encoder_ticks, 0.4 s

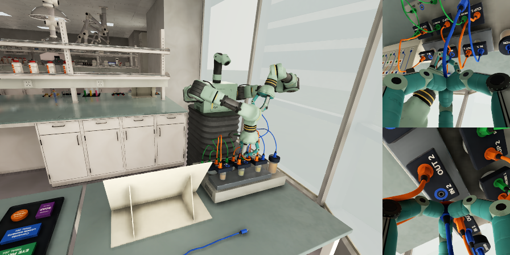R joints 106 20 -120 77 -85 81 84, 565 -105 206, -7 11 -99, -49 86 13, 8, tips 0 -12 132, 10 6 132, -11 6 132. L joints 107 28 -79 100 -99 96 147, 475 11 413, 7 -42 -90, -15 89 -43, 0, tips 0 8 133, 6 -4 133, -6 -4 133. Torso joints 418. Base. Camera 1251 -738 658, -86 38 -33, 40 92 4
3254,2272,685,2927,1083,2973,3008,8,0,-12,132,10,6,132,-11,6,132,3267,2365,1147,3186,926,3141,3716,0,0,8,133,6,-4,133,-6,-4,133,418,0,0,2048

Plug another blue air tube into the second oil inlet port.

3240,2270,680,2924,1075,2959,3014,0,0,3,120,-12,-7,112,10,-6,113,3267,2365,1147,3186,926,3142,3716,14,0,-9,119,-16,9,110,15,9,110,418,0,0,2048
